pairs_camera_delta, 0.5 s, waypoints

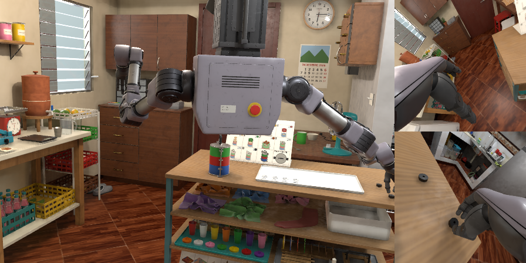R 928 279 1689, -4 98 18, 95 -1 30, 24, tips 15 27 124, 22 67 125, 5 66 125, -11 40 66, -27 38 59. L -351 -189 1782, -4 98 18, 9 18 -98, 96, tips 15 12 123, 26 -105 124, 5 -106 125, -16 -106 122, -40 -102 103. Base. Camera 1357, 4 -98 -18

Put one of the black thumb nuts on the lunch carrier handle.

R: position x=+0 y=+23 z=+6 grip=+12 thumb thumb_x=+0 thumb_y=-6 thumb_z=+0 index index_x=+1 index_y=+6 index_z=+0 middle middle_x=+0 middle_y=+7 middle_z=+0 ring ring_x=+0 ring_y=+0 ring_z=+0 little little_x=+0 little_y=+0 little_z=+0 | base forward=+0 left=+0 turn_left=+0.0
